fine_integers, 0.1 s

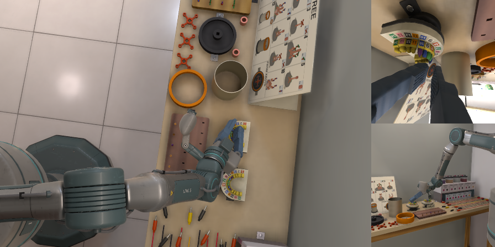R 693 307 88, 32 74 -59, -86 49 16, 11. Base. Camera 559 135 1301, 0 13 -99, 99 13 1
69287,30737,8782,-10767,20388,7399,1100,0,0,0

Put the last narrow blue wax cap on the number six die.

68574,31025,8827,-10763,20482,7444,1100,-4,-15,0
